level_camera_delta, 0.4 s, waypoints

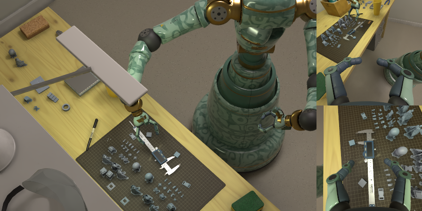R -84 1545 822, 38 76 -53, -81 -1 -59, 50, tips 0 -31 97, 0 30 97. L 281 1430 812, -81 52 28, 38 10 92, 22, tips 0 17 84, 0 -16 85. Camera 1629, -3 85 52, 100 4 0

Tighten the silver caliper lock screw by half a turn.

done
